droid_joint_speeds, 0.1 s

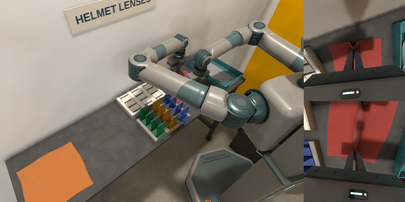R joints 97 -12 -97 96 -85 80 -88, 417 212 19, 0 0 -100, 27 -96 0, 9. L joints 95 48 -98 108 -88 84 -105, 583 260 19, -1 -1 -100, 26 -96 1, 6. Torso joints 592. Base. Camera -247 659 829, 63 -18 -76, -26 -97 1

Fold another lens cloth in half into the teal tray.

[0.06, 0.00, 0.07, -0.01, 0.07, 0.05, -0.02, 0.97, 0.07, -0.01, 0.05, -0.03, 0.08, 0.08, -0.03, 0.99, 0.001, 0.000, 0.000, 0.00]
